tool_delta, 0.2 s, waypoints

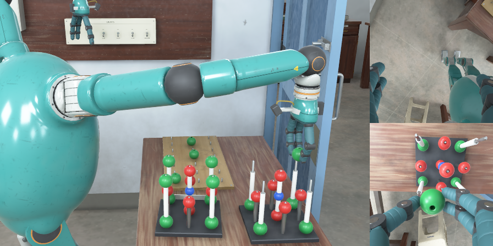R 290 440 1003, -1 100 1, -15 -1 99, 28, tips 0 -23 145, 12 22 146, -12 22 146. L -396 268 1716, 0 100 0, 61 0 -79, 126, tips 0 75 145, 12 -74 147, -12 -74 147. Base. Camera 657, 0 34 94, 100 -1 0

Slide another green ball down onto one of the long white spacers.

R479471515502499500486t500506498i500495499m500494499 L500500500500500500500 B500500500
